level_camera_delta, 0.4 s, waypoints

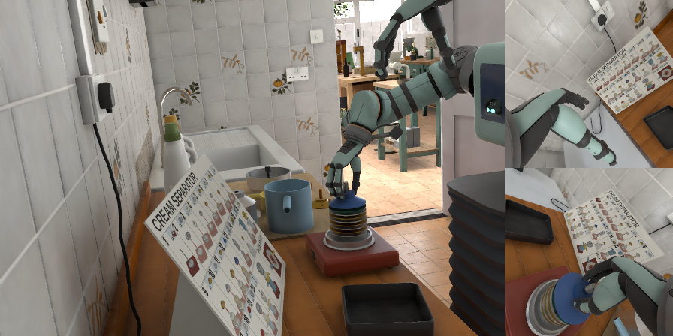R 177 342 1102, 0 100 -1, -85 0 -53, 28, tips 13 18 105, 20 58 106, 6 59 106. L 220 52 715, 0 100 0, 99 0 12, 81, tips 13 10 103, 18 -89 104, 3 -90 105. Base. Camera 502, -2 23 97, 100 10 0

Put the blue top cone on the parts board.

R500460501500500500485t501511498i499494499m500493498 L500500500
